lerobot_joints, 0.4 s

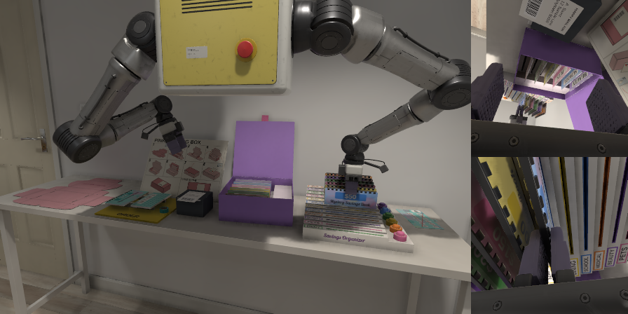R joints 50 63 -96 105 58 -57 -36, 369 -361 932, 0 0 -100, -100 3 0, 8. L joints -17 38 6 135 59 -97 -47, 290 291 1073, 9 -38 -92, 97 24 0, 94. Torso joints 647. Base. Camera -679 -203 1253, 95 26 -20, 26 -96 0
{"right_j1.pos": 50.4, "right_j2.pos": 63.2, "right_j3.pos": -95.9, "right_j4.pos": 105.2, "right_j5.pos": 58.0, "right_j6.pos": -56.9, "right_j7.pos": -35.8, "right_grip.pos": 9, "left_j1.pos": -17.3, "left_j2.pos": 37.6, "left_j3.pos": 5.5, "left_j4.pos": 135.4, "left_j5.pos": 59.0, "left_j6.pos": -97.0, "left_j7.pos": -47.4, "left_grip.pos": 100, "t1.pos": 646.5, "forward.pos": 0.0, "left.pos": 0.0, "turn_left.pos": 0.0}

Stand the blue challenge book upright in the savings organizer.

{"right_j1.pos": 50.4, "right_j2.pos": 63.2, "right_j3.pos": -95.9, "right_j4.pos": 105.2, "right_j5.pos": 57.9, "right_j6.pos": -56.9, "right_j7.pos": -35.8, "right_grip.pos": 25, "left_j1.pos": -17.2, "left_j2.pos": 37.6, "left_j3.pos": 5.5, "left_j4.pos": 135.4, "left_j5.pos": 59.0, "left_j6.pos": -97.0, "left_j7.pos": -47.4, "left_grip.pos": 100, "t1.pos": 646.4, "forward.pos": 0.0, "left.pos": 0.1, "turn_left.pos": 0.0}
